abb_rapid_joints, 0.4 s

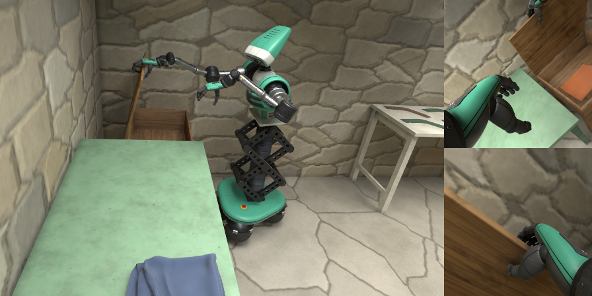R joints 84 8 -36 48 14 -49 26, 822 -130 1127, 55 1 -84, 84 1 55, 54, tips 15 12 124, 21 82 126, 4 81 125, -12 81 122, -28 84 109. L joints 77 87 -45 136 78 -67 38, 441 236 1105, 21 -5 -98, -94 25 -22, 74, tips 15 -2 124, 21 -91 125, 4 -91 125, -13 -93 121, -27 -90 109. Torso joints 242. Base. Camera 754 1967 1750, -21 -86 -47, -98 18 11
T_ROB_R: MoveAbsJ [83.9,8.1,-36.0,48.4,14.2,-49.1,26.1], vmax, fine, tool0;
T_ROB_R: g_MoveTo 54.4;
T_ROB_R: Set_thumb [15.2,11.9,124.4];
T_ROB_R: Set_index [21.0,81.5,125.5];
T_ROB_R: Set_middle [4.1,81.0,125.1];
T_ROB_R: Set_ring [-12.4,81.4,121.9];
T_ROB_R: Set_little [-27.7,84.0,109.4];
T_ROB_L: MoveAbsJ [76.8,86.8,-45.2,136.0,77.5,-67.3,38.2], vmax, fine, tool0;
T_ROB_L: g_MoveTo 74.4;
T_ROB_L: Set_thumb [14.8,-1.9,124.5];
T_ROB_L: Set_index [20.9,-91.4,125.4];
T_ROB_L: Set_middle [4.3,-91.3,125.5];
T_ROB_L: Set_ring [-12.7,-92.5,121.4];
T_ROB_L: Set_little [-27.3,-90.3,108.8];
Set_torso [241.6];
Set_base [0.0,0.0,0.0];

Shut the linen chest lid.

T_ROB_R: MoveAbsJ [84.0,8.0,-36.0,48.0,14.3,-48.9,26.0], vmax, fine, tool0;
T_ROB_R: g_MoveTo 52.2;
T_ROB_R: Set_thumb [15.4,14.8,124.3];
T_ROB_R: Set_index [21.0,81.7,125.5];
T_ROB_R: Set_ring [-12.3,81.6,121.9];
T_ROB_R: Set_little [-27.8,83.9,109.5];
T_ROB_L: MoveAbsJ [76.8,86.7,-45.3,135.9,77.5,-67.3,38.2], vmax, fine, tool0;
T_ROB_L: g_MoveTo 74.3;
T_ROB_L: Set_thumb [14.9,-2.2,124.4];
T_ROB_L: Set_index [20.9,-91.2,125.4];
T_ROB_L: Set_middle [4.3,-91.1,125.4];
T_ROB_L: Set_ring [-12.9,-92.7,121.1];
T_ROB_L: Set_little [-28.0,-93.5,107.4];
Set_base [-10.2,0.0,0.0];
